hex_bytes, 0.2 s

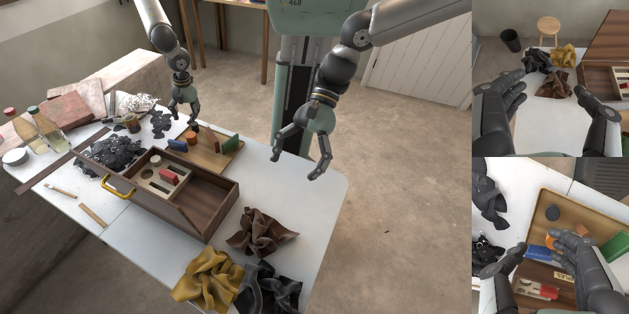R -213 615 773, -5 100 -2, 100 5 -9, 41, tips 0 -48 145, 23 6 145, 0 11 147, -23 6 146. L 116 450 379, -41 70 -58, -82 0 57, 79, tips 0 49 145, 23 -48 146, 0 -47 147, -23 -48 146. Base. Camera 729, -3 74 67, 100 4 0

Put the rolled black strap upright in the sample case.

8FB87C86581F7F5675AC98008008008008008008008008008008008008008008008008008005F8800800800800800800800800800800800800800800800
